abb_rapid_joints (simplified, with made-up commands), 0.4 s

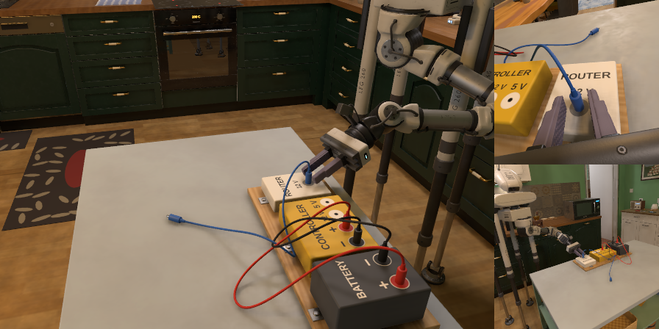R joints -97 74 102 138 151 38 -46, 718 71 67, 88 -25 -41, -27 -96 -1, 28. Torso joints 570. Base. Camera 1396 530 544, -62 -61 -49, -70 72 0
MoveAbsJ [-96.5,74.3,102.2,138.3,151.4,38.4,-46.4], v10, fine, tool0;
g_MoveTo 28.2;
Set_torso [570.4];
Set_base [0.0,0.0,0.0];

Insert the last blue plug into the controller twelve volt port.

MoveAbsJ [-99.2,78.2,96.9,143.3,143.7,43.2,-51.9], v150, fine, tool0;
